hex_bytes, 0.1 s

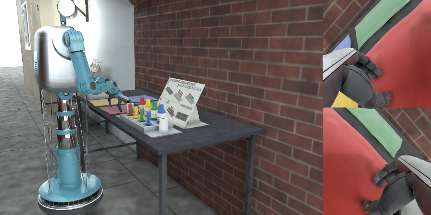R -278 515 2184, 1 100 0, 85 -1 52, 43, tips 15 19 124, 21 75 125, 4 78 125. L -384 515 2353, 0 100 0, -86 0 -51, 41, tips 15 -20 124, 21 -75 125, 4 -78 125. Base. Camera 532, 0 22 98, 100 0 0

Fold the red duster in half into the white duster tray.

800800800800800800EE88068137FB8007E27F48007D97FD800800800800800800EFF8067E57F88008207F88008217F8800800800
